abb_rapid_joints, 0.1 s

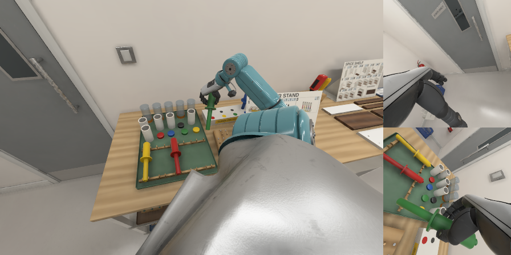R joints -31 52 62 118 65 -88 -30, 281 -578 244, -6 -35 -94, 96 24 -15, 30, tips 15 24 124, 21 69 125, 4 69 126. L joints 104 56 -50 98 78 -109 35, 458 334 529, 0 0 -100, -100 0 0, 96, tips 15 12 123, 21 -106 124, 4 -106 125. Torso joints 419. Base. Head -58 46. Camera 78 -69 617, 37 -59 -72, -85 -53 0
T_ROB_R: MoveAbsJ [-31.4,51.8,61.7,118.5,65.4,-87.6,-29.6], vmax, fine, tool0;
T_ROB_R: g_MoveTo 30.0;
T_ROB_R: Set_thumb [14.9,23.8,124.1];
T_ROB_R: Set_index [21.2,68.8,125.4];
T_ROB_R: Set_middle [3.6,68.9,125.6];
T_ROB_L: MoveAbsJ [104.4,55.9,-50.2,97.8,77.8,-109.3,34.9], vmax, fine, tool0;
T_ROB_L: g_MoveTo 96.0;
T_ROB_L: Set_thumb [15.1,12.0,123.1];
T_ROB_L: Set_index [21.2,-105.7,124.2];
T_ROB_L: Set_middle [4.1,-106.2,125.3];
Set_torso [419.4];
Set_base [0.0,0.0,0.0];
Set_head [-58.1,45.8];

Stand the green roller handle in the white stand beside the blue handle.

T_ROB_R: MoveAbsJ [-32.2,52.6,59.7,116.9,55.0,-83.2,-28.8], vmax, fine, tool0;
T_ROB_R: g_MoveTo 15.2;
T_ROB_R: Set_thumb [18.0,55.4,112.6];
T_ROB_R: Set_index [20.2,46.2,117.9];
T_ROB_R: Set_middle [4.7,57.0,121.0];
Set_base [-0.1,-0.1,0.0];
